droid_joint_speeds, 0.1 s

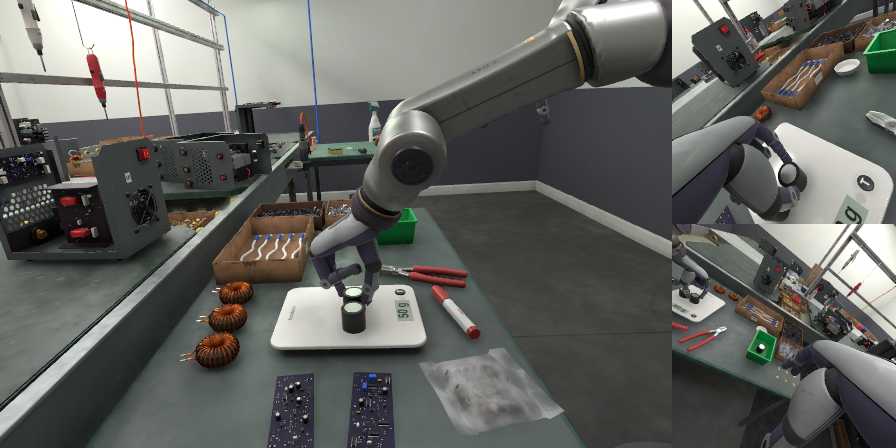R joints -34 28 109 -59 28 59, 532 0 265, 0 0 -100, 95 31 0, 106, tips 16 -12 136, 28 115 137, 5 116 138, -18 116 134. L joints 23 56 51 -1 35 -22, 666 503 52, -5 -10 -99, -100 -7 6, 8, tips 16 -28 136, 24 -73 138, 6 -32 79, -11 -28 70. Camera 394 938 339, 53 -79 -32, -84 -54 -6

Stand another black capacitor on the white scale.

[0.00, 0.00, 0.00, 0.00, 0.00, 0.00, 0.00, 0.000, 0.000, 0.000, 0.000, 0.000, 0.000, 0.000, 0.000, 0.000, 0.000, 0.000, 0.000, 0.00, 0.00, 0.00, 0.00, 0.00, 0.00, 1.00, -0.009, 0.040, 0.005, 0.000, -0.041, 0.005, 0.000, 0.000, 0.000, 0.000, 0.000, 0.000]
